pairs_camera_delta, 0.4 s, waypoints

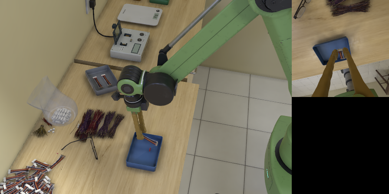R -17 130 1469, 13 72 68, 26 -69 68, 17. Camera 1189, 3 -72 -69

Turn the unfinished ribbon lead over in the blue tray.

position x=+1 y=-7 z=+6 rotation rx=-3.9 ry=+13.0 rz=+11.4 grip=-5
